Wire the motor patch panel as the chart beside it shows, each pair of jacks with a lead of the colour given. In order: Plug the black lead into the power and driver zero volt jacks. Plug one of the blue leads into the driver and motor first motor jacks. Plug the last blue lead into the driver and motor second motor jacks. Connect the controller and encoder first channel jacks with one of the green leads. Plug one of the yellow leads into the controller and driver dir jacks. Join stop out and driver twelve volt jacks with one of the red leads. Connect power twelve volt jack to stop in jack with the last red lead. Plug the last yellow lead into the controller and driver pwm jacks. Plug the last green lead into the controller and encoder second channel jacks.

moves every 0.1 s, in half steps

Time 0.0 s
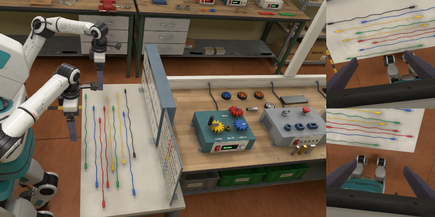C543 R439718439500600500514500401128e407664373 L453718517500600500515500401128e386669545

hold
B500500502
B500500509
B500500517
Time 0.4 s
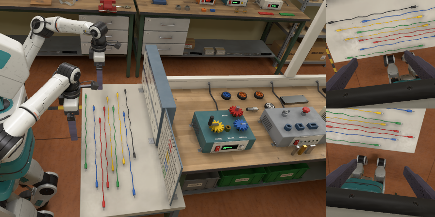C543 R440718440500600500516500401128e408664373 L452718519500600500517500401128e385669545

B500500526
L499500503 B500500534
B500500541
R499500503 B500500548
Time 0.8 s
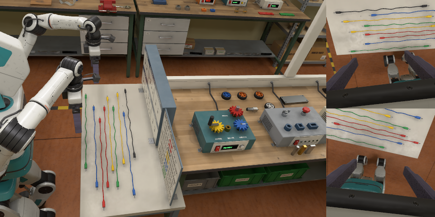C543 R440718451500600500527500404128e415664380 L443718531500600500528500404128e374669549

B500500555
B500500561
L498500501 B500500566
B500500571
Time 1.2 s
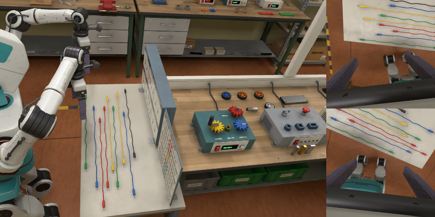C543 R437718469500600500545500411128e426664394 L425718548500600500546500411128e355669552

B500500575
B500500577
B500500579
B500500580
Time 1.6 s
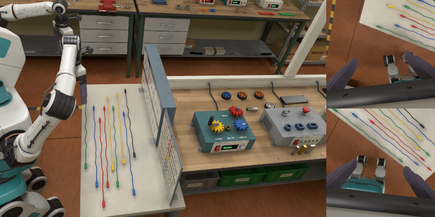C543 R430718491500600500565500424128e437664414 L398718564500600500566500425128e330669551

B500500580
B500500579
B500500577
R500500500 B500500574
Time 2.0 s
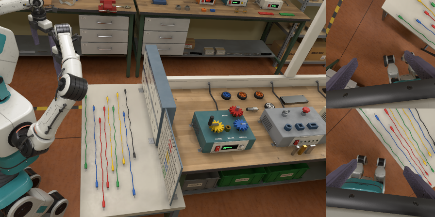C543 R417718509500600500582500443128e442664437 L369718573500600500582500443128e305669544

B500500571
B500500567
B500500562
B500500556
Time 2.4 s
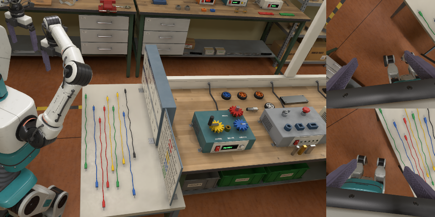C543 R403718522500600500592500460128e442664458 L343718575500600500592500461128e286669533

B500500549
B500500542
B500500535
R502500499 L502500499 B500500527
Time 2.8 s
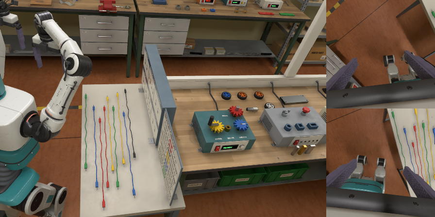C543 R393718529500600500596500472128e440664470 L327718573500600500596500472128e275669524

L503500501 B500500519
B500500510
L503500501 B503500503
B511500500
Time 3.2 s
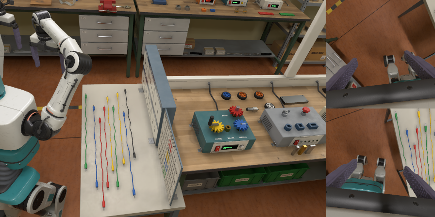C543 R391717530500600500597500474128e440664474 L324717574500600500597500475128e273669522

B524500499
B537500499
R503502505 B548500500
B556500500
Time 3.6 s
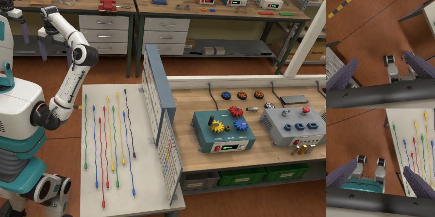C543 R396717547500600500597500474128e444664488 L329718591500600500597500475128e277669537

B560500500
B560500500
B558500500
B553500500
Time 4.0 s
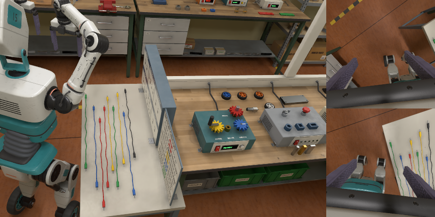C543 R403718573500600500597500474128e451664514 L336718617500600500597500475128e284669563

B544500500
B533500500
B521500500
hold
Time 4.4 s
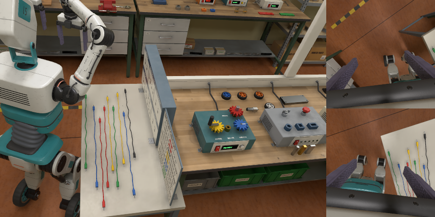C543 R407718586500600500597500474128e455664530 L340718630500600500597500475128e288669578

B500500495
B499500488
B500500479
B501500470
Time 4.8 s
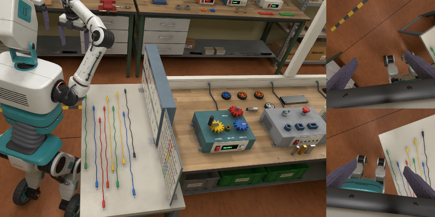C543 R410718583500600500595500470128e455664526 L345718630500600500595500470128e290669580

B501500462
B500500455
R502500499 L502500499 B500500448
B500500442
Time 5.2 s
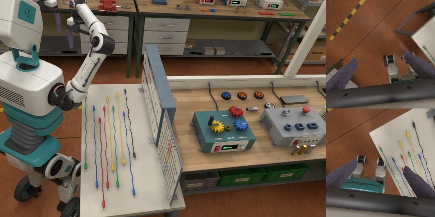C543 R421718575500600500590500456128e458664513 L364718631500600500590500456128e302669589

B500500436
L502500499 B500500431
B500500427
B500500424
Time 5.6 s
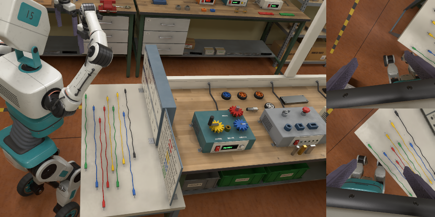C543 R436718561500600500578500437128e458664493 L392718627500600500578500438128e321669600

B500500422
B500500420
B500500420
R501500497 B500500421
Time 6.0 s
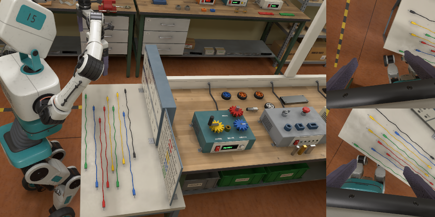C543 R447718541500600500560500420128e452664469 L422718616499600500561501420128e346669607

B500500423
B500500425
B500500429
B500500434
